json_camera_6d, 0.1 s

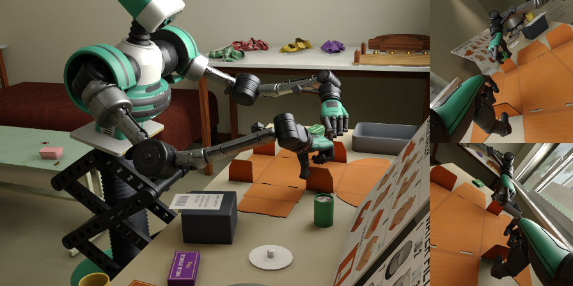R 262 70 1273, 25 82 52, 61 -55 57, 30, tips 16 16 107, 16 79 107, 6 43 75, -10 40 66, -21 39 60. L 338 4 1440, 2 100 6, 11 -6 99, 31, tips 16 -15 107, 16 -79 107, 6 -43 75, -10 -40 66, -21 -39 60. Base. Camera 1311, -6 -94 -34
{"right": {"position": [0.262, 0.070, 1.273], "rotation": [-0.755, -0.176, 0.631, 0.608, -0.549, 0.574], "gripper": 0.030, "thumb": [0.016, 0.016, 0.107], "index": [0.016, 0.079, 0.107], "middle": [0.006, 0.043, 0.075], "ring": [-0.010, 0.040, 0.066], "little": [-0.021, 0.039, 0.060]}, "left": {"position": [0.338, 0.004, 1.440], "rotation": [-0.993, 0.016, 0.116, 0.115, -0.058, 0.992], "gripper": 0.031, "thumb": [0.016, -0.015, 0.107], "index": [0.016, -0.079, 0.107], "middle": [0.006, -0.043, 0.075], "ring": [-0.010, -0.040, 0.066], "little": [-0.021, -0.039, 0.060]}, "base": [0.000, 0.000, 0.000]}

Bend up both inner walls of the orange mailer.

{"right": {"position": [0.247, 0.053, 1.248], "rotation": [-0.796, -0.161, 0.584, 0.572, -0.515, 0.638], "gripper": 0.031, "thumb": [0.017, 0.015, 0.107], "index": [0.016, 0.079, 0.107], "middle": [0.006, 0.043, 0.074], "ring": [-0.010, 0.040, 0.066], "little": [-0.020, 0.039, 0.060]}, "left": {"position": [0.340, -0.027, 1.452], "rotation": [-0.984, -0.007, 0.179, 0.179, -0.105, 0.978], "gripper": 0.031, "thumb": [0.016, -0.016, 0.107], "index": [0.016, -0.079, 0.107], "middle": [0.006, -0.044, 0.074], "ring": [-0.010, -0.040, 0.067], "little": [-0.021, -0.039, 0.060]}, "base": [0.000, 0.000, 0.000]}
